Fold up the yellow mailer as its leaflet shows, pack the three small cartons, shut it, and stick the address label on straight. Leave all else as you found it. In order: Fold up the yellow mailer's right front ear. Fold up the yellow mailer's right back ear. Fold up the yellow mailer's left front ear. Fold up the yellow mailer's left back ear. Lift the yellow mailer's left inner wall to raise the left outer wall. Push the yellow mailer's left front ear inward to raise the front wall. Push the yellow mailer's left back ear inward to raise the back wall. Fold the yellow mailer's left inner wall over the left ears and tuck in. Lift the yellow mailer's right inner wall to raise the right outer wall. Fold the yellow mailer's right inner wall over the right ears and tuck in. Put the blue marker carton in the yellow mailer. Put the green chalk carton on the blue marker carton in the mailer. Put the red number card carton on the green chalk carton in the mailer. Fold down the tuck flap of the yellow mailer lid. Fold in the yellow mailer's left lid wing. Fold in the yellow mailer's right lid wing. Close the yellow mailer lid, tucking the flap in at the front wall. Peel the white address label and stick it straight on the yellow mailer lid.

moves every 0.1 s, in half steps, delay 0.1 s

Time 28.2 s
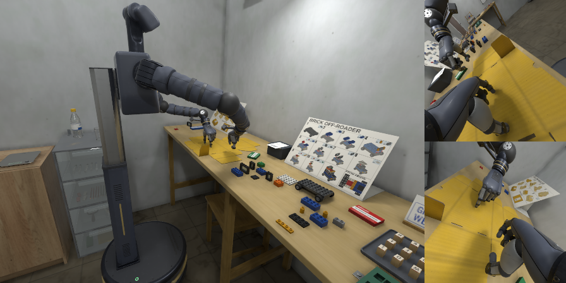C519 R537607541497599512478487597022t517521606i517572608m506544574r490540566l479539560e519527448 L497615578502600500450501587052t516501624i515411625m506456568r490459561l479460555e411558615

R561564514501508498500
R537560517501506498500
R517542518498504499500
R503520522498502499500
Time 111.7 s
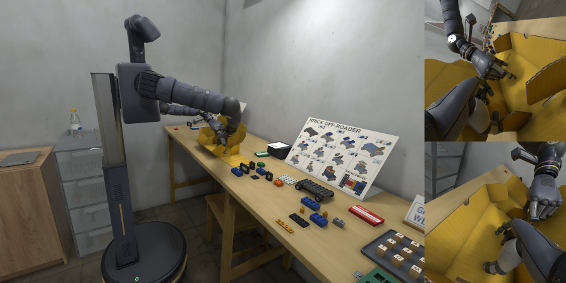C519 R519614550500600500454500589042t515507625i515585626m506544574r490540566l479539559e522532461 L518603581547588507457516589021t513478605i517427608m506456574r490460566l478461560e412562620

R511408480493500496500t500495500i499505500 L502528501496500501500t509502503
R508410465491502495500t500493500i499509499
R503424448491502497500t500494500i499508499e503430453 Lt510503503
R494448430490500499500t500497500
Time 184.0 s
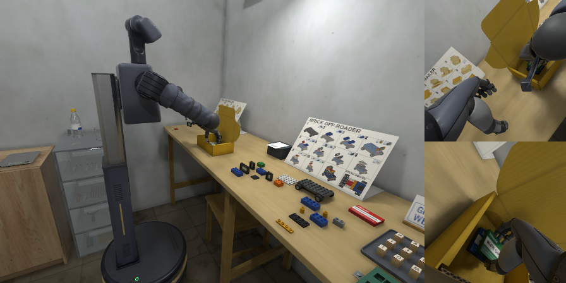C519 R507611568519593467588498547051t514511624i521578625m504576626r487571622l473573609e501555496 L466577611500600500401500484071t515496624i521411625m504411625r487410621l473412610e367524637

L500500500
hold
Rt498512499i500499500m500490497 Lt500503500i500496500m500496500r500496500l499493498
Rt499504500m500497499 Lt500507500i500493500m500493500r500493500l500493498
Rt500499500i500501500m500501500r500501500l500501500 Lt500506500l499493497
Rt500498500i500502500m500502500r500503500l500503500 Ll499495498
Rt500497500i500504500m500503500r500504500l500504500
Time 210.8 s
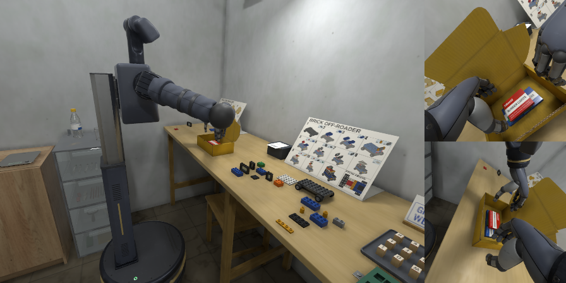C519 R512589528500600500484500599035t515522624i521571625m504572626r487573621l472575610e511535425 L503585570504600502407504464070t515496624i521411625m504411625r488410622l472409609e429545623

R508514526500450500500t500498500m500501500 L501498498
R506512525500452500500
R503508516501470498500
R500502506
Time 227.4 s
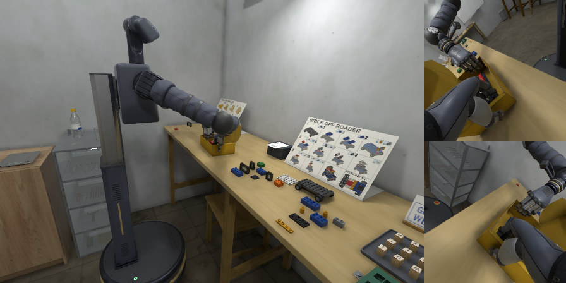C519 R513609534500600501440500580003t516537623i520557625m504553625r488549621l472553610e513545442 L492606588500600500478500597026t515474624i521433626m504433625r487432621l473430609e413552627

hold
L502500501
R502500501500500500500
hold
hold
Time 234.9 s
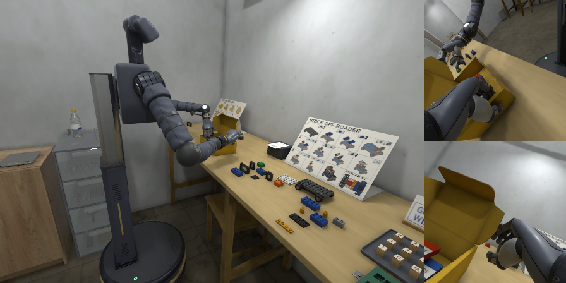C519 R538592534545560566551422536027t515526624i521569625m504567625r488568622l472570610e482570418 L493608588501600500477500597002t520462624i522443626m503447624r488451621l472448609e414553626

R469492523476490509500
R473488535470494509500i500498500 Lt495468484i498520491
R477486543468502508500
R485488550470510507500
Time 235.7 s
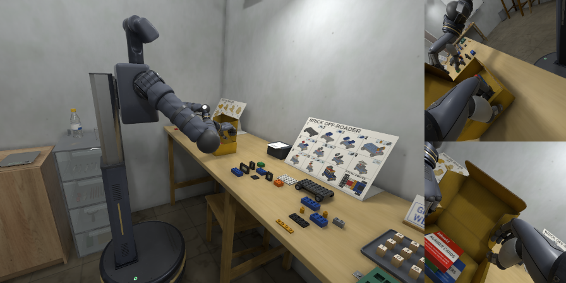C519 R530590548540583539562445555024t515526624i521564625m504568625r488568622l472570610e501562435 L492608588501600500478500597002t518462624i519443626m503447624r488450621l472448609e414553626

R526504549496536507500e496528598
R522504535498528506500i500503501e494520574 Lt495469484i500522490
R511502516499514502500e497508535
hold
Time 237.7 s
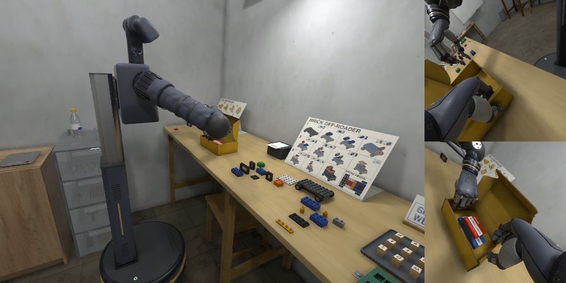C519 R517588538510598519543479588026t515526624i521568626m504568625r488568622l472570610e508545427 L492608587500600500477500597002t518461623i520442626m504446625r487452621l472448609e413553626

hold
hold
hold
hold
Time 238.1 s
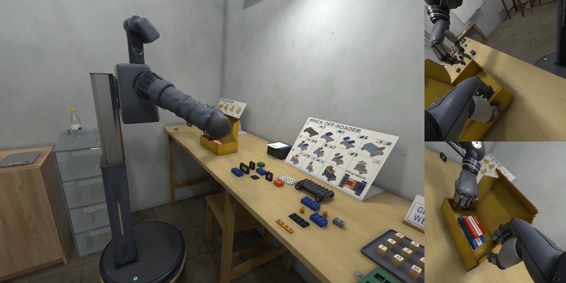C519 R517588539509598519543479588026t515526624i521568626m504568625r488568622l472570610e508545427 L492608588500600500477500597003t517462624i520442626m505446625r487452621l472448609e413553626

L500500500r502506497
hold
hold
hold
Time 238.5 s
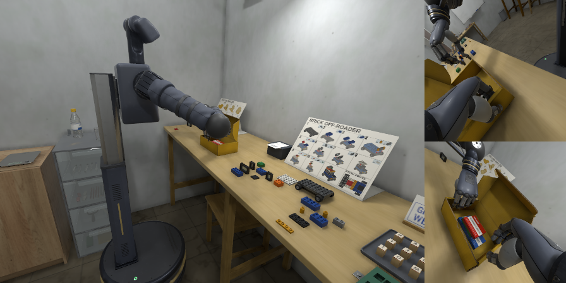C519 R517588539509598519543479588026t515526624i521568626m504568625r488568622l472570610e508545427 L492608588500600500477500597003t517462624i520442626m505446625r488451621l472448609e413553626

R502498494500496500500t500499500i500501500m500501500r500501500 Lt494471486i500522490m500507496r501505497
R513484468498480499500t500490500i500509500m500509500r500509500l501509499 Lt495486494i500511496m500504498r500502499
R524468441497462501500t500482500i500517500m500516500r500515500l500517500 Lt500501500i501500500m501500500r499500500
R532458431500456500500t500476500i500524500m500524500r500522500l499523498 Lt501502500i503498500m500499500r500499500l500498500
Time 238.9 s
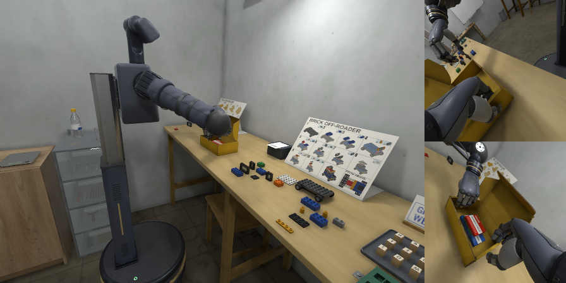C519 R519586534508598519534480592037t515521624i521573626m504573625r488573622l472575609e508541424 L492608588500600500477500597004t517462624i518442626m505445625r488451621l472448609e413553626

R533456435502458501500t500474500i500526500m500522501r500518500l500522494 Lt500502500i501497500m500497500r500497500l500496500
R528454448502462501500t500478499i500521498m500522500r500521499l501515494 L498502499500498500500t499503500i500496500m500496500r501496500l500495500
R524444474502472501500t500487498m500515500l500510495 L500504500500492500500t499508500i500492500m500491500r500489500l499488500
R521440494500482500500m500508499 L500500500500484500500t498510500i501493499m500490500r500485500l500487500
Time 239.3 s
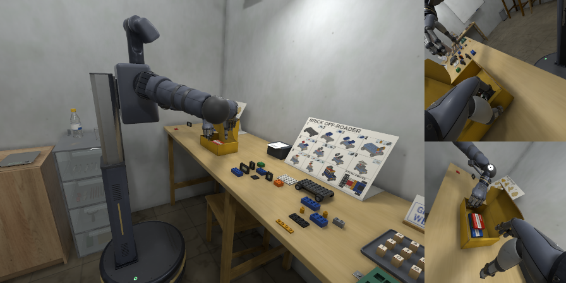C519 R525576522502598521506479598096t515491624i521602625m504601626r488599622l472601604e506527412 L492608587500600500476500597011t517466624i520438626m505442625r488447621l472444609e413553626

R520438503500486500500r500505500 L500484500500476500500t498507500m499492500
R520438503499488502500 L497462501500472500500t499502500i501499499r500492501l501494500
R520436503499488502500 L494434500500472500500i501500500
R518438502500488500500 L490424503498470499500
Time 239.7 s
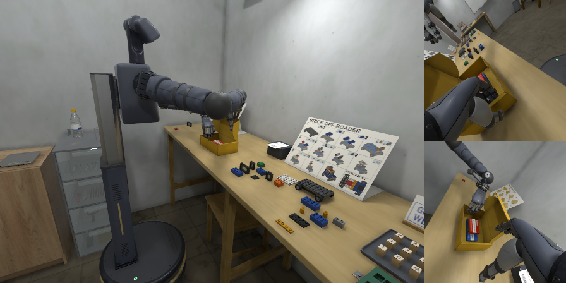C519 R529563522499598521496479598096t515488623i521601626m504606625r488607622l472604602e507524413 L492603587500600500459500591027t516474624i521432625m504433625r488433621l473431610e409552628

R520438503500488500500 L490440511491462501500t499500500
R519448513500490500500 L489462520484454503500
R519470544500494500500e526492547 L487472525480450502500
R521492570502496501500e533494564 L487474525480448502500
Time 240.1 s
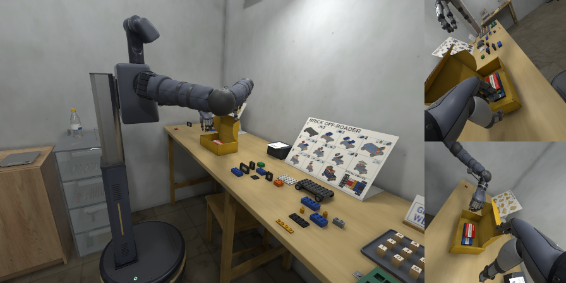C519 R533551524497598521488478597096t515488623i521601626m504606625r488607622l472604602e510521418 L490591590500600493434505575026t515474624i521432625m504432625r488432622l473431610e401548632

R521502581e531502570 L489476526480448502500
R521502581503500499500e528504573 L494476525478448501500
R520500579504500499500 L507474528479448499500e461480508
R520502579 L522474529479448499500
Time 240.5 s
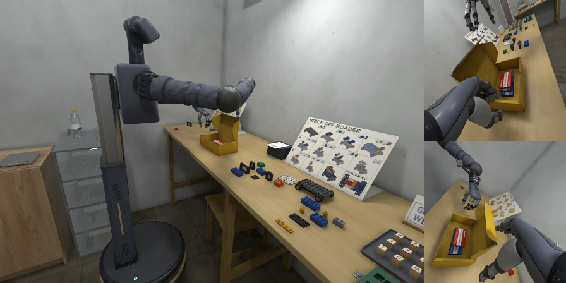C519 R538551541497597523486477596096t515488623i521601626m504606625r488607622l472604602e517521433 L488585595505598478411514543026t515474624i521432625m504432625r488432622l473431610e389545635

R520502579504498499500 L533474528480450497500
R519510570 L535476529480450497500
R509530541 L536474531480448497500
R499548515 L531476527480454497500
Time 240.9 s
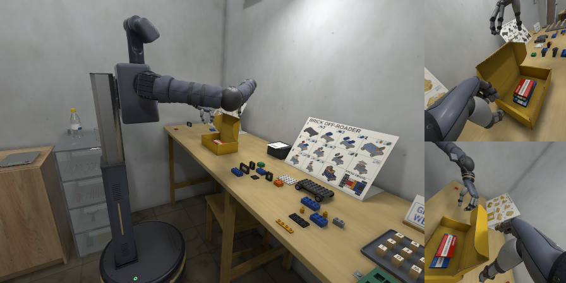C519 R542552557496597525485475596096t515488623i521601626m504606625r488607622l472604602e520522449 L496580601517593468402519504026t515474624i521432625m504432625r488432622l473431610e386543636

R496556501 L517486512488474498500
R494558498 L506496502
R496558499
R497552501
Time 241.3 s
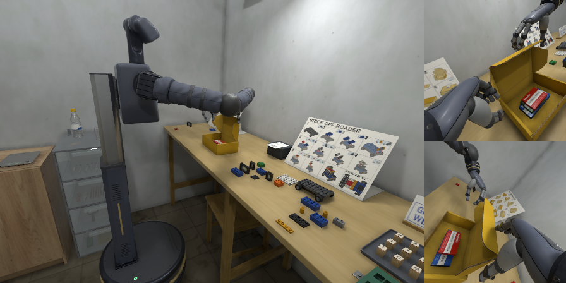C519 R541564558496597525486474596096t515488623i521602625m504606625r488607622l472604602e520528450 L499577603523591465403520487026t515474624i521432625m504432625r488432622l473431610e386544635

R496542501i501503499
hold
R496530507
Ri504496502
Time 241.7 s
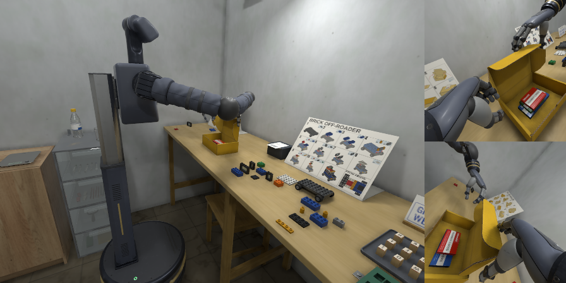C519 R542566557497596529486470595096t515488623i519611622m504606625r488607622l472604602e519532449 L499577603523591465403520487026t515474624i521432625m504432625r488432622l473431610e386544635

Ri504492503
Ri504491504
Ri504489504
Ri504488505 L502502507
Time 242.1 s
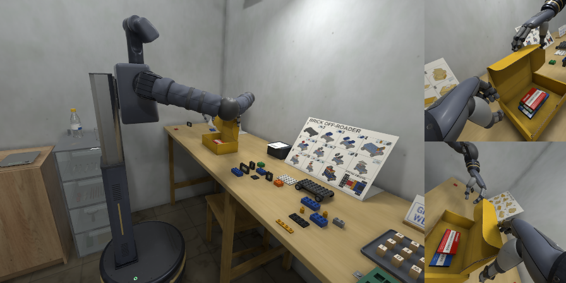C519 R542567557497595530486470594096t515488623i520613621m504606625r488607622l472604602e519532449 L499577603523591465403520487026t515474624i521432625m504432625r488432622l473431610e386544635

Ri504486505 L502504507
Ri504485505
Ri503485505
Ri502485505
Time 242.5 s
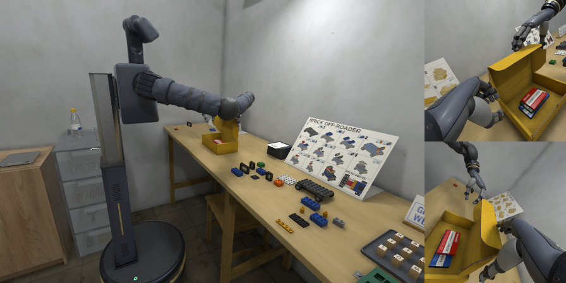C519 R541566558497595530486470594096t515488623i522610622m504606625r488607622l472604602e519532449 L499577603523591465403520487026t515474624i521432625m504432625r488432622l473431610e386544635

Ri501485505
R497528503i501484505
Ri501484505
Ri501484505
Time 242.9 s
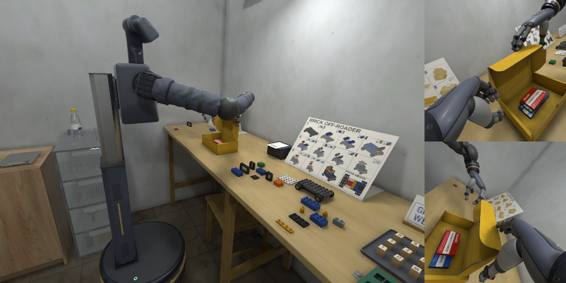C519 R541566558496595530486470594096t515488623i522608623m504606625r488607622l472604602e519532449 L499577603523591465403520487026t515474624i521432625m504432625r488432622l473431610e386544635

R499520502i501484505 L509502510499502502500
R501506503i500484505e505482510 L520502517500508500500
R508504507489504501500e507476511 L528502522500512500500
R518506508491514501500e506478508 L533502522500512500500
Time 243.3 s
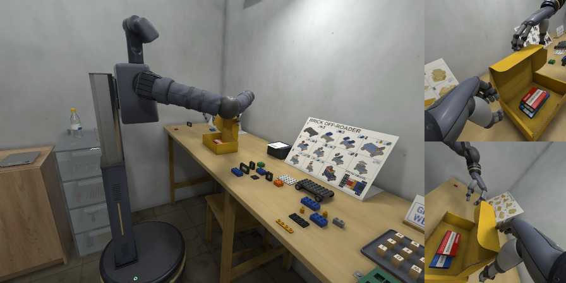C519 R541565559496596529486471595096t515488623i522603625m504606625r488607622l472604602e519531450 L501577606522591464402520490025t515474624i521434625m504432625r488432622l473431610e387544635

R517520506492516499500e501494504 L523500514500508500500
R507534498i500491502e499502502 L513500504500504500500
R498538493i500491502e498508499
R495536496i500490503 L501502503i499499500
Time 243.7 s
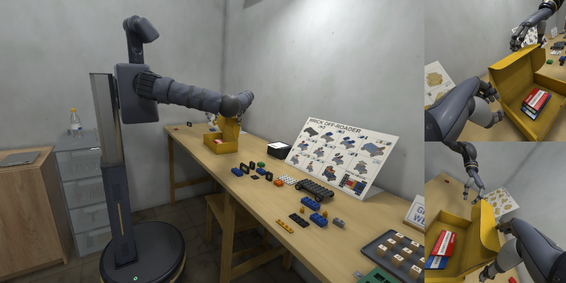C519 R544565560499596529495471596096t515488623i521606624m504606625r488607622l472604602e520529450 L504577608520591463402520496026t515474624i521433625m504432625r488432622l473431610e392545635

hold
hold
Ri502485505
hold
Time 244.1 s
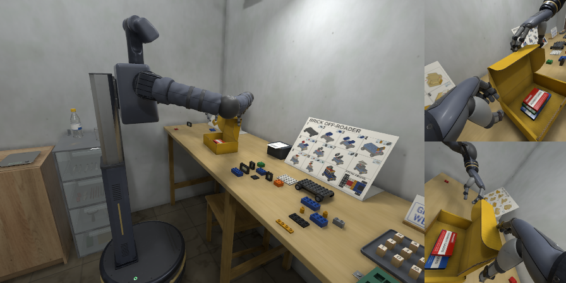C519 R544566559499595530495470595096t515488623i520608623m504606625r488607622l472604602e519530449 L504577608520591463402520496026t515474624i520432625m504432625r488432622l473431610e392545635

Ri502485504 Li501500500
L503504503
Ri503486504
hold
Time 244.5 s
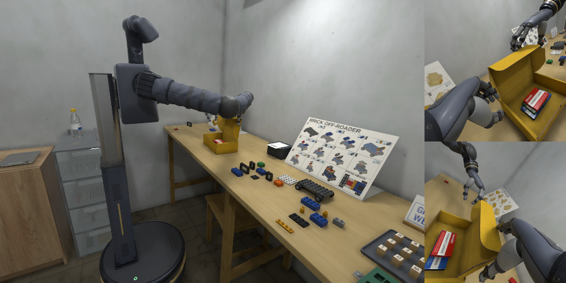C519 R544566560499595531495469595096t515488623i520605624m504606625r488607622l472604602e519530449 L504577608520591463402520495026t515474624i521432625m504432625r488432622l473431610e392545635

hold
hold
Ri502488503
hold
Li499500500
Ri502489503
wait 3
Ri502490503 Li501500500
hold
Ri502490502
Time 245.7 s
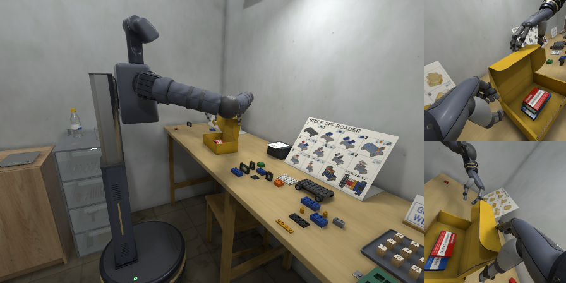C519 R544566560499595531495469595096t515488623i521604624m504606625r488607622l472604602e519530449 L504577608520591463402520495026t515474624i521433625m504432625r488432622l473431610e392545635

Ri502491502
hold
Ri503492502
hold
Ri503493502
hold
Ri502494501
hold
Ri502495501 Li499499501
hold
Ri502495501
R497524501i502495501
R497512501
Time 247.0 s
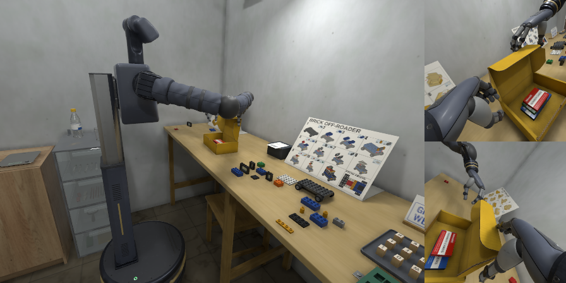C519 R544566559499595530495470595096t515488623i521607624m504606625r488607622l472604602e519530449 L504577608520591463402520495026t515474624i520433626m504432625r488432622l473431610e392545635

R497500501i502496501
R499488502 Li501499499
R506480500492502499500
R517472499496510501500i501502499
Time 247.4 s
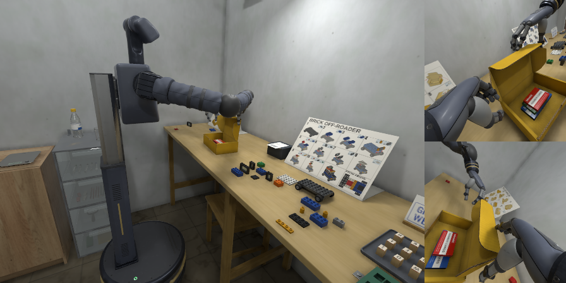C519 R543564560498596527494473596096t515488623i523602625m504606625r488607622l472604602e520528450 L504577608520591463402520495026t515474624i521434625m504432625r488432622l473431610e392545635

R519472500498512499500i499505498
R511484499i498506498
Li500499501
hold
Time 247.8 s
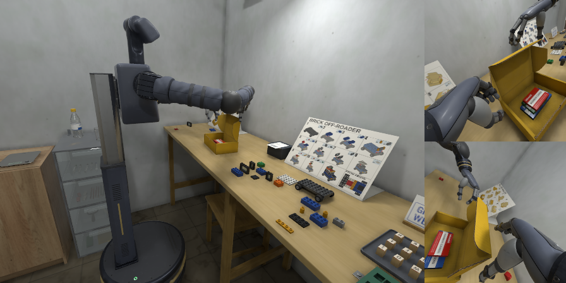C519 R547560559500597526500474597096t515488623i522601626m504606625r488607622l472604602e520525450 L504577608520591463402520495026t515474624i521433625m504432625r488432622l473431610e392545635

hold
Ri500503499
hold
R498500499
R497500497
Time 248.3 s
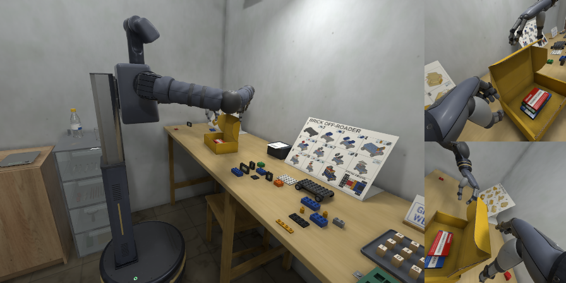C519 R547559559500597525500475597096t515488623i521605625m504606625r488607622l472604602e520525450 L505577608520591463402520495026t515474624i521432626m504432625r488432622l473431610e392545635

R499500497 Li499500500
hold
R500500500
hold
R500504500497502501500 L514500509500504500500
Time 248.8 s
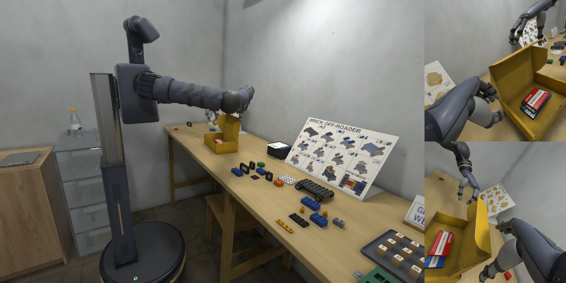C519 R546559559500597525500475597096t515488623i521605624m504606625r488607622l472604602e520525450 L505577608520591463402520495026t515474624i520433626m504432625r488432622l473431610e392545635

R500508500496506501500 L532498517500510500500
R502516501494506500500 L539496517500512500500i501499500
R502524501496506501500 L535496516500512500500
R500534500 L522496510
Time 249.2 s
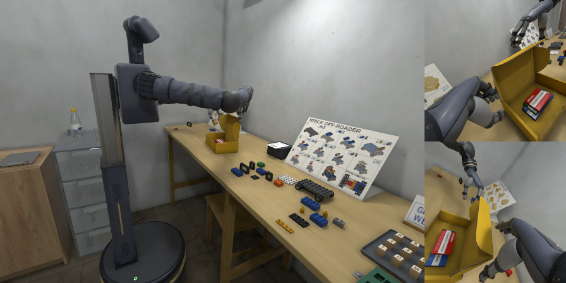C519 R546562559501598522504478597096t515488623i521605624m504606625r488607622l472604602e520524450 L510577611517591461402520502026t515474624i521433625m504432625r488432622l473431610e398546634

R496540501e498512499 L508498501
R490532505 L501500492
R482512509 L501500485i500501500
R477504511 L502502482
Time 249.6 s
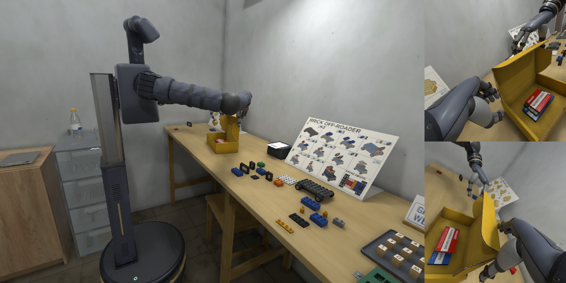C519 R545569560501598522505478597096t515488623i521605624m504606625r488607622l472604602e520527451 L513577611517591461402520504026t515474624i521432626m504432625r488432622l473431610e402547633

R477502511502498501500 L501502479
R476502509504498499500 L496504480
R472504503509496499500 L489506482i500499500
R469508498511494499500 L481508481
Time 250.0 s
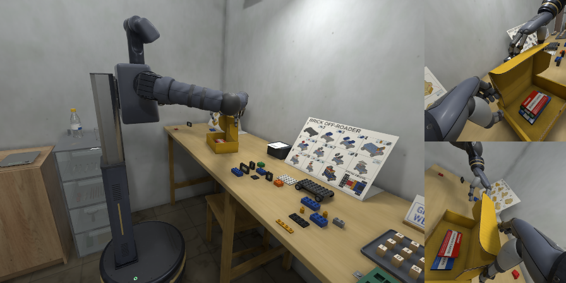C519 R540569562501597524504476597096t515487623i521605624m504606625r488607622l472604602e520527451 L512577607517591461402520504026t515474624i521434625m504432625r488432622l473431610e402547633

R467512497511494499500 L479512480
R465516497511492499500 L477514480
R464520494512490502500 L477518482e478498503
R465524492512488502500i501501499 L476522483
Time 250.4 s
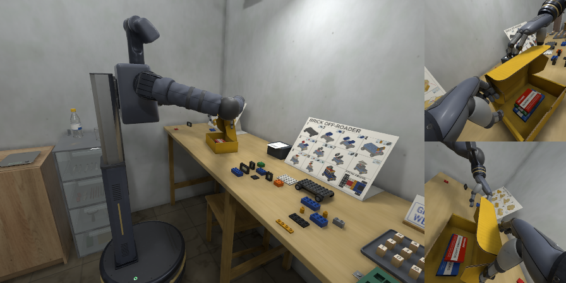C519 R533572561500595532498468595096t515487623i520606624m504606625r488607622l472604602e519531447 L508580603517591461402520504026t515474624i521433625m504432625r488432622l473431610e398548633

R467526491513488500500 L476524483
R470530490511486499500t500502501 L475528485i500499500
R472530490510486501500 L479528489
R474534489509484503500i502502500 L480530491
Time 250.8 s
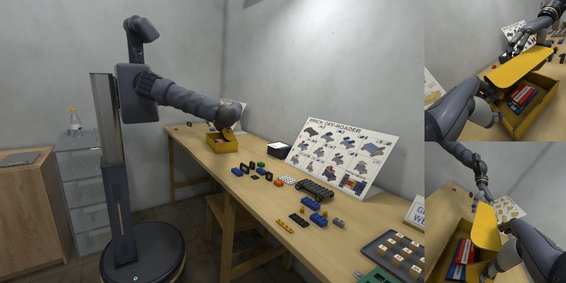C519 R526576560496591540490459591096t515487623i520605624m504606625r488607622l472604602e516538442 L502586600517591461402520504026t515474624i521433625m504432625r488432622l473431610e393548633

R479536489508482503500 L484530492
R482538490506482500500 L485530493
R484536492506482500500 L487532494
R487528494504486501500i502497501 L492524497
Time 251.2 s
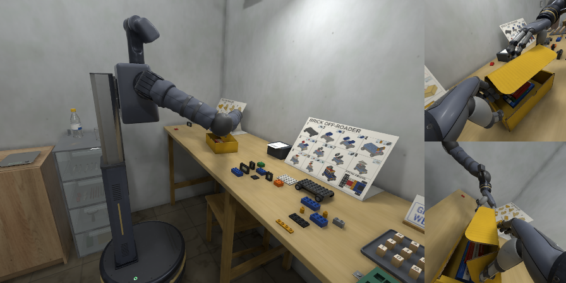C519 R522583558490589545480454586096t515488623i521609623m504606625r488607622l472604602e512546440 L499592598517591461402520504026t515474624i521433625m504432625r488432622l473431610e389550633

hold
Ri502495502
L501498498i500498500
Ri502494502
Ri502494502
